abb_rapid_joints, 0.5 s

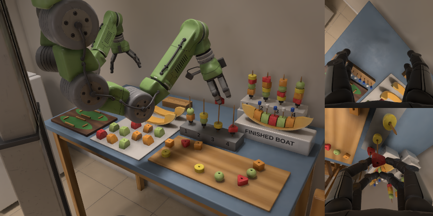R joints -15 1 43 87 103 148 64, 556 -143 181, 34 -19 -92, 49 87 0, 25, tips 19 -20 146, 18 21 146, -18 7 142, -18 -7 142. L joints 45 -24 73 79 115 155 -128, 362 479 175, 15 14 -98, 94 -31 10, 126, tips 18 74 147, 18 -74 147, -18 -74 147, -18 74 147. Torso joints 718. Base. Camera 37 -910 583, 31 85 -43, 92 -38 -8
T_ROB_R: MoveAbsJ [-14.6,1.3,43.0,86.6,102.5,148.4,64.3], vmax, fine, tool0;
T_ROB_R: g_MoveTo 25.4;
T_ROB_R: Set_thumb [18.9,-20.2,145.9];
T_ROB_R: Set_index [18.4,21.2,145.9];
T_ROB_R: Set_middle [-18.4,7.4,141.9];
T_ROB_R: Set_ring [-18.4,-6.6,141.9];
T_ROB_L: MoveAbsJ [45.2,-24.3,72.6,78.9,114.7,154.5,-128.5], vmax, fine, tool0;
T_ROB_L: g_MoveTo 126.1;
T_ROB_L: Set_thumb [18.4,74.0,146.6];
T_ROB_L: Set_index [18.4,-74.1,146.5];
T_ROB_L: Set_middle [-18.4,-74.1,146.5];
T_ROB_L: Set_ring [-18.4,74.1,146.5];
Set_torso [718.0];
Set_base [0.0,0.0,0.0];

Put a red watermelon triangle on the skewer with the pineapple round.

T_ROB_R: MoveAbsJ [-14.8,1.7,32.4,91.3,111.5,137.5,74.6], vmax, fine, tool0;
T_ROB_R: g_MoveTo 10.5;
T_ROB_R: Set_thumb [18.8,-9.0,142.1];
T_ROB_R: Set_index [18.4,5.0,140.6];
T_ROB_R: Set_middle [-18.4,5.1,141.0];
T_ROB_R: Set_ring [-18.4,-4.6,141.0];
T_ROB_L: MoveAbsJ [45.1,-24.2,72.6,78.8,114.7,154.5,-128.4], vmax, fine, tool0;
Set_base [0.1,0.0,0.0];
